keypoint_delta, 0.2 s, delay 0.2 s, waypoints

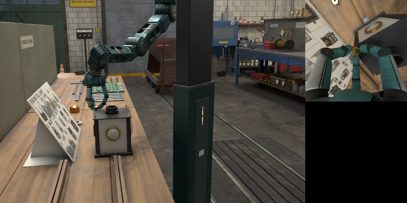R -257 331 1312, 0 100 0, 60 0 -80, 20, tips 0 -19 152, 16 9 151, -16 9 152. Base. Camera 517, 0 23 97, 100 1 0

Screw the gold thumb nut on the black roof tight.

R499499500488501493514501507t500498500i501501500m499501500 B500500501
